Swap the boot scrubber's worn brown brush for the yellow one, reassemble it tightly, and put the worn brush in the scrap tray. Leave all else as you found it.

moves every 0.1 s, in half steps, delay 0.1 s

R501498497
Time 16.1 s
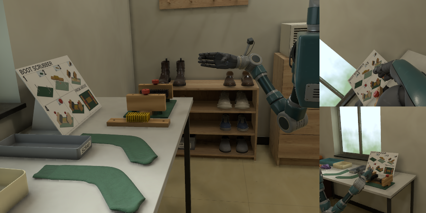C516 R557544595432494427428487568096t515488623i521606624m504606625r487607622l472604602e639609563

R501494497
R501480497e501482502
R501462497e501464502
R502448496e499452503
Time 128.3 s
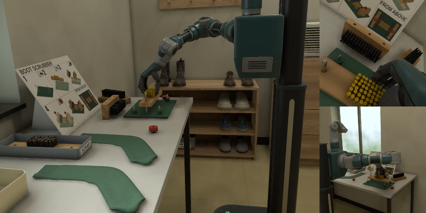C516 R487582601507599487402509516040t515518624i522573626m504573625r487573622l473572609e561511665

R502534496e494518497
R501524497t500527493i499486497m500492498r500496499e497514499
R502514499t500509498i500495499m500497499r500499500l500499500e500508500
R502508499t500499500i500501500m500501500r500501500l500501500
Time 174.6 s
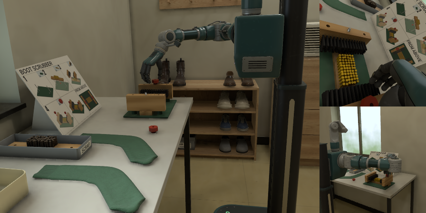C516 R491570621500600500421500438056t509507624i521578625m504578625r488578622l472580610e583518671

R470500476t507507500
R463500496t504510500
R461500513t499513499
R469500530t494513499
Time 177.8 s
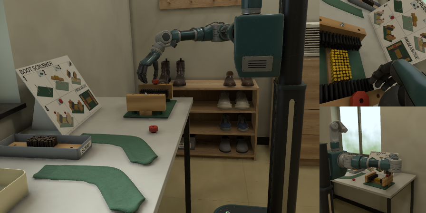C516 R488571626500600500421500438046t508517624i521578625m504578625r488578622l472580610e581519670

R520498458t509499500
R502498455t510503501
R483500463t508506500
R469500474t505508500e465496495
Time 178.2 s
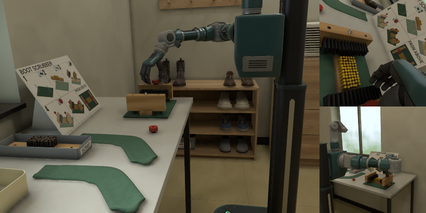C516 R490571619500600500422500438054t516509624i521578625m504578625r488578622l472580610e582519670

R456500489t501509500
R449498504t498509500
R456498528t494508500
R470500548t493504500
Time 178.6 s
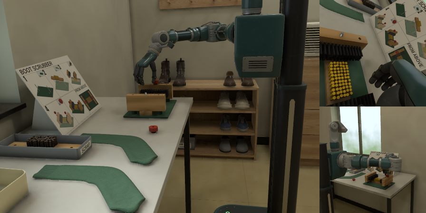C516 R482571618500600500422501438045t520518624i521578625m504578625r488578622l472580610e574519669

R502498552t496499500
R530498547t498496500
R553498527
R560498507
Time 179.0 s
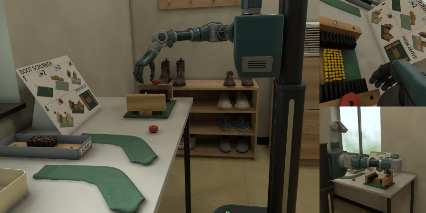C516 R483571629500600500422500438045t515518624i521578625m504578625r488578622l472580610e577520670

R550498490
R534500483t500499500
R516500484
hold
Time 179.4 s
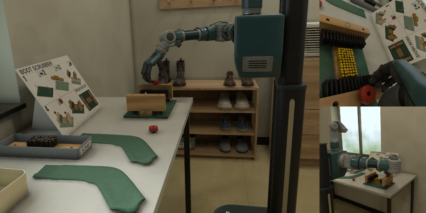C516 R492571627500600500422500438047t515516624i521578625m504578625r488578622l472580610e586519671

hold
hold
R502498499500478500500
R502500499500454500500
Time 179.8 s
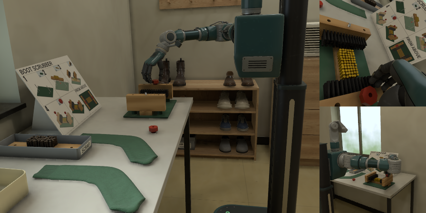C516 R492571627500600500422500437047t515516624i521578625m504578625r488578622l472580610e587519671

R500500500500428500500e455506494
R501500497500410500500
R501498497500400500500
R501500497501398502500e413504479
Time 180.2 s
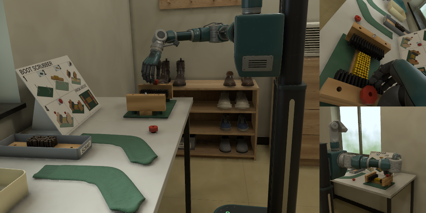C516 R492571627500600500466500406047t515516624i521578625m504578625r488578622l472580610e578520670

R502498499501398502500
R502498499501400502500t500503500i500497500m500497500r500497500l500499500
R502500499502416499500t500505500i500495500m500495500r500495500l500496500
R502500499502436499500t500505500i500495500m500495500r500495500
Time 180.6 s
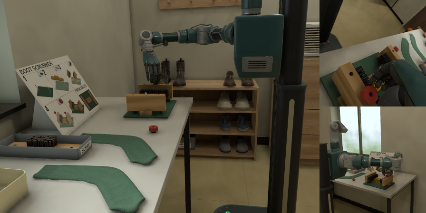C516 R492571627499600499536499407045t515517624i521577625m504577625r488577622l472580610e561522665

R502498499502464499500t500505500i500495500m500495500r500495500l500496500
Rt500504500i500495500m500495500r500495500l500496500
Rt500504500i500495500m500495500r500495500l500496500
Rt500504500i500495500m500495500r500495500l500496500
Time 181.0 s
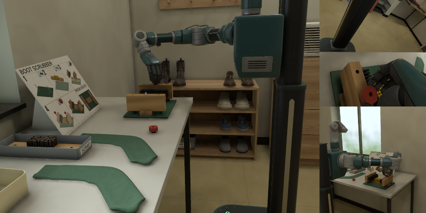C516 R492571627500600499556499417033t515523624i521570626m504570625r488571622l472575610e554522661

Rt500504500i500499500m500495500r500495500l500495500
R502500499501504502500t500501500i500498500m500499500r500495500l500494500
R502500499501522502500t501514497i500491498m500497499r500496500l500494500
R502500499500544500500t502526491i499484495m500493497e532498516
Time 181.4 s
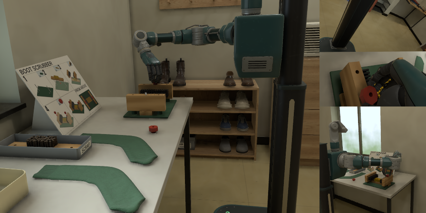C516 R492571627500600500553500415030t515524625i521570626m504568626r488564622l472568610e554522661

R502500499500570500500t504534486i499480493m500490496
R501500497500588500500
R502498496500596500500t505533487i499478493m500489496r500498500l500498500e582496529
R501498497500596500500t505532487
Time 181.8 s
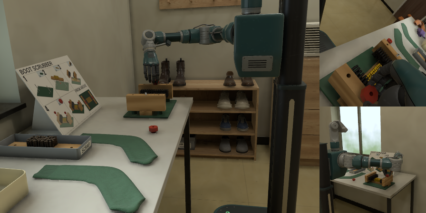C516 R493571627500600500504500400026t514528624i521569625m504568625r488563622l472566610e565522666

R501498497500598500500
R501498497500598500500m501489496
R501498497499594503500
R501498497499590503500
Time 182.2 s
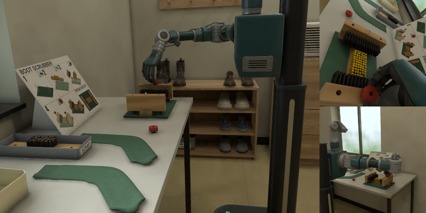C516 R493571627501600500439501421025t515528624i522569626m504567625r488561622l472564610e581520670

R500498496500588500500
R500498496499586498500e518488503
R498498497500580500500
R499498498500568500500
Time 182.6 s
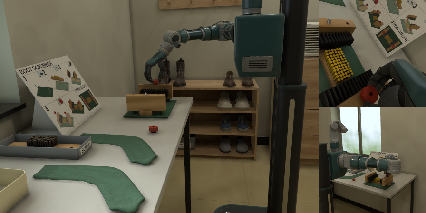C516 R493571627500600500405500470025t514527624i522569626m504567625r488561622l472564610e589518671

R499498498500548500500
R497498499500524500500
Rt508533487
hold
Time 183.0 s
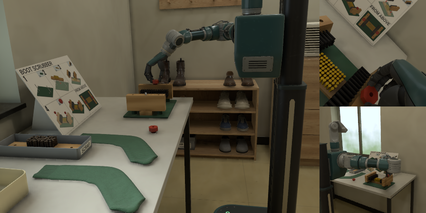C516 R493571626500600499400500497025t512527624i522567625m504567625r488561622l472564610e588518671

hold
R498498501502514499500t510534486
R500498500502526499500
R500498500502540499500
R500498500500552500500
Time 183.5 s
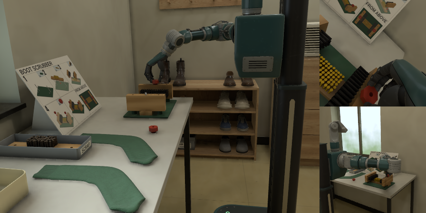C516 R493571627500600500400500506025t513527624i522568625m504567625r488561622l472564610e587518671

R500498500500558500500
R498498501502558499500
R498498501501558497500t512534486
R499498503501558497500e448496491
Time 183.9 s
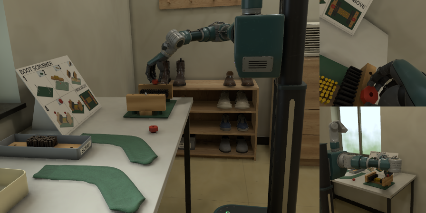C516 R493571626499600500409500541025t511527624i522567625m504567625r488561622l472564610e580519670

R501498502502550499500
R501498502502538499500
R501498502502522499500t516535486
hold
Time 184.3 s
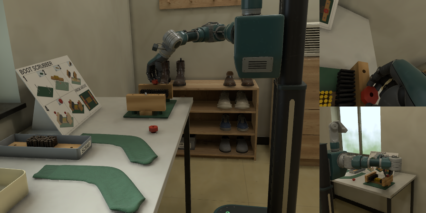C516 R492571626499600499427500568025t509527624i523567625m504568625r488561622l472564610e571519668

R501498502501506497500
Rt519535485i497480493
hold
R502498503502502499500t515527491i497485495m500491497
